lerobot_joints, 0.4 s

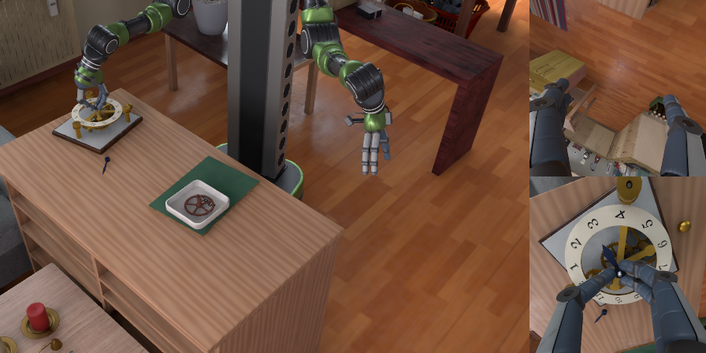R joints 5 3 93 -14 -61 -157, 540 -285 892, -4 1 -100, -90 43 4, 4, tips 0 -11 144, 12 10 145, -12 10 146. L joints 41 35 74 -29 -110 -44, 531 686 1057, 33 34 -88, -94 6 -33, 126, tips 0 75 145, 12 -74 147, -12 -74 147. Torso joints 746. Base. Camera 1761 930 2073, -67 -32 -67, -46 89 4
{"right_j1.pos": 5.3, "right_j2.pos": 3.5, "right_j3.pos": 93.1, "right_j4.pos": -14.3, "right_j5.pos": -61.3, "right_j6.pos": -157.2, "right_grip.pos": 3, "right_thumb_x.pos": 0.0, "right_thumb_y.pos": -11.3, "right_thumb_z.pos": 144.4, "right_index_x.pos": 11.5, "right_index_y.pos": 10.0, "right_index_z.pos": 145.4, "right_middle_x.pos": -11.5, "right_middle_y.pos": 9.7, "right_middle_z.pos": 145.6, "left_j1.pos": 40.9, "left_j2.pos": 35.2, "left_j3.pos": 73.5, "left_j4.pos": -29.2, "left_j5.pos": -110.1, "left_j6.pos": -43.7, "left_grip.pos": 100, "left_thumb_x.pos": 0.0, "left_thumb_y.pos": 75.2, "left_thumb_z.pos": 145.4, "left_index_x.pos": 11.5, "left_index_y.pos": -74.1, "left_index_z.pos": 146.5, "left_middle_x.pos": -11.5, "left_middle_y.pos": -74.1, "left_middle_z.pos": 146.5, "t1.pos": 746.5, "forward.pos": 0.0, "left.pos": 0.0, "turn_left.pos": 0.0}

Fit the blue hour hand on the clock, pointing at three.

{"right_j1.pos": 5.3, "right_j2.pos": 3.5, "right_j3.pos": 91.0, "right_j4.pos": -14.5, "right_j5.pos": -59.4, "right_j6.pos": -156.7, "right_grip.pos": 0, "right_thumb_x.pos": 0.0, "right_thumb_y.pos": -1.4, "right_thumb_z.pos": 140.5, "right_index_x.pos": 11.5, "right_index_y.pos": 1.8, "right_index_z.pos": 142.5, "right_middle_x.pos": -11.5, "right_middle_y.pos": 1.9, "right_middle_z.pos": 142.7, "left_j1.pos": 40.8, "left_j2.pos": 35.2, "left_j3.pos": 73.5, "left_j4.pos": -29.2, "left_j5.pos": -110.2, "left_j6.pos": -43.7, "left_grip.pos": 100, "left_thumb_x.pos": 0.0, "left_thumb_y.pos": 75.2, "left_thumb_z.pos": 145.4, "left_index_x.pos": 11.5, "left_index_y.pos": -74.1, "left_index_z.pos": 146.5, "left_middle_x.pos": -11.5, "left_middle_y.pos": -74.1, "left_middle_z.pos": 146.5, "t1.pos": 746.2, "forward.pos": 0.0, "left.pos": -0.1, "turn_left.pos": 0.0}
